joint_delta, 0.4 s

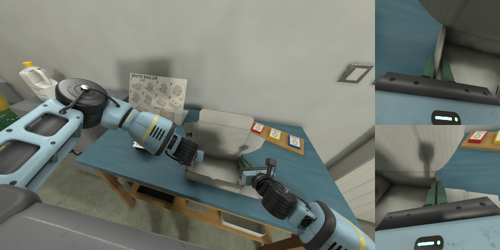R joints 45 47 -60 120 -10 -51 67, 513 -173 61, 88 23 -42, 26 -97 0, 2. L joints 114 17 -125 106 -128 58 -77, 501 67 45, 49 -4 -87, -7 -100 0, 16. Torso joints 475. Base. Camera 145 17 564, 74 15 -65, 20 -98 0

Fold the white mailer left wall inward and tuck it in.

R501493493480503509496498 L502502498497499504499491 B500500500
